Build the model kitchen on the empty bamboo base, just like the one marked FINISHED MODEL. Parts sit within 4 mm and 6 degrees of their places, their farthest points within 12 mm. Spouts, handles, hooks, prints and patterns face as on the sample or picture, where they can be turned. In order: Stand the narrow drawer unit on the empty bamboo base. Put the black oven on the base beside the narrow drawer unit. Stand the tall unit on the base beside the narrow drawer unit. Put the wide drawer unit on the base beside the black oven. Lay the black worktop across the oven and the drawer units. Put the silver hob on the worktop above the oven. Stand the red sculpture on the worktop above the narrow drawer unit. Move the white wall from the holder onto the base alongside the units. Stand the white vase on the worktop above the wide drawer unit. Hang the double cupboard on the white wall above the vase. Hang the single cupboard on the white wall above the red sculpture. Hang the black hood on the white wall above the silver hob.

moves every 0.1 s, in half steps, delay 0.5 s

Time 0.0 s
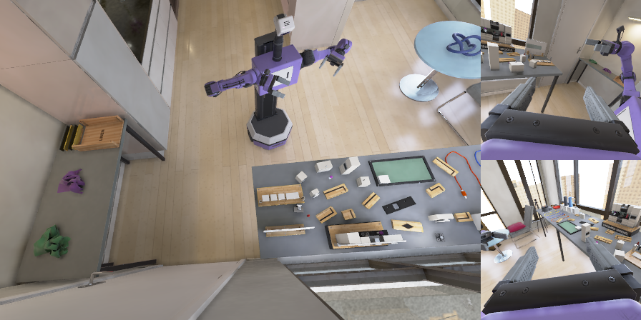C566 R545733456590521462462496407094e424762495 L617753506441514420419482556094e660805608

hold
R500496500 L500496500
R500486500e500488500 L500486500e500488500
R500472500e500472500 L500472500e500472500
R500458500e500456500 L500456500e500456500
R500444500e500446500 L500444500e502444498
R500434500e502440498 L500434500e505438495
R500434500e502438498 L500434500e504438497
R500436500e502438500 L500436500e502438498
R500440500e500442500 L500440500e500440500
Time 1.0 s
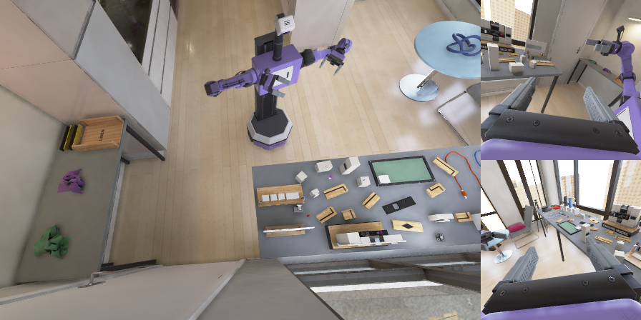C566 R546732456590521462462496407094e425760495 L617751506441514420419482556094e660803608

R500440502e500442500 L500442500e500442500
R500442500e500444500 L500442500e500444500
R500444500e500444500 L500444500e500444500
R500446500e500444500 L500446500e500446500
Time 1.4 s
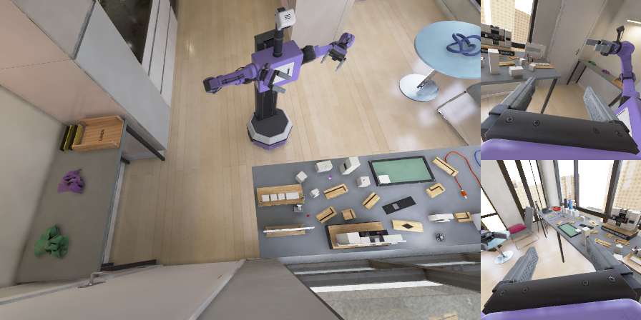C566 R546722456590521462462496407094e425751495 L617741506441514420419482556094e660794607

R500446500e498446502 L498448500e498446502
R500444500e500444500 L498444500e500444500
R500444500e500444500 L500444502e500444500
R500448500e500446500 L500446500e500446500
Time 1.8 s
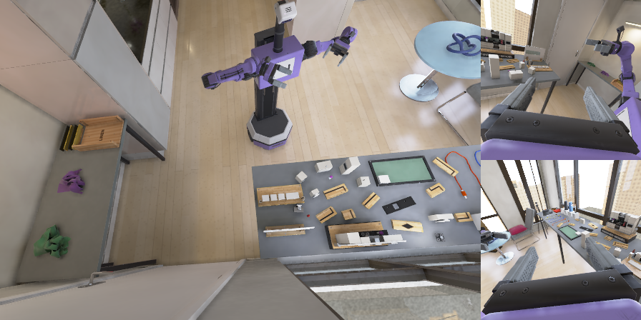C566 R545712456590521462462496407094e425742495 L617732506441514420419482556094e661785607

R500452500e498450502 L500452500e497450504
R500460500e496456501 L500460500e493456505
R498474500e496468501 L500474500e493470505
hold
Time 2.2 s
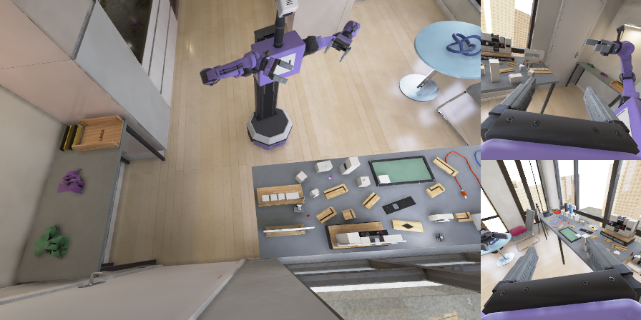C566 R546703456590521462462496407094e425733495 L617723506441514420419482556094e661776607

hold
R500498500
L500498500
hold
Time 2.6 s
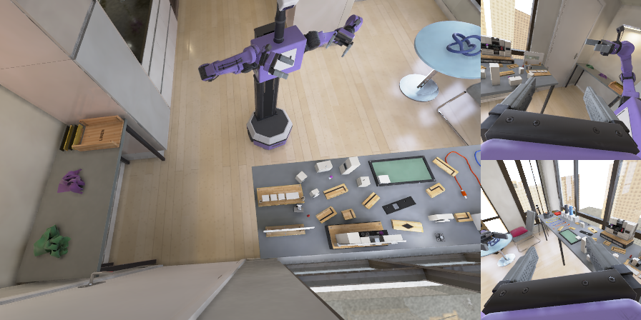C566 R546696456590521462462496407094e425725495 L617715506441514420419482556094e660768607

hold
R504522499501498504500 L509520491503498496500
R509548493503496508495 L519544480507496493496
R514586486506494515500 L533576466512494487500
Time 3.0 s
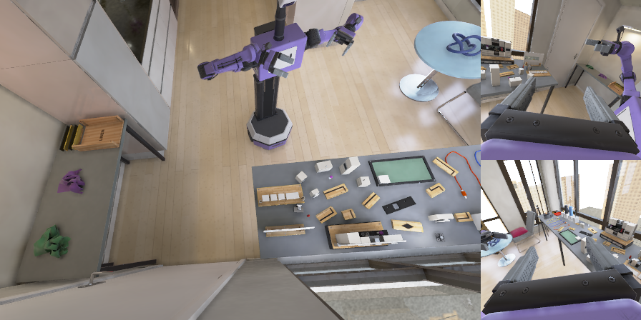C566 R545694456590521462462496407094e424723495 L617714506441514420419482556094e659766608

R519612482509492519497 L544602456517494482497
R519630480511490522500 L551618448519492480500
R521638481511488524497 L556626445521490479497
R519642480511488524500 L556628445521490479500
R519642480509488525496 L556628445523490479497
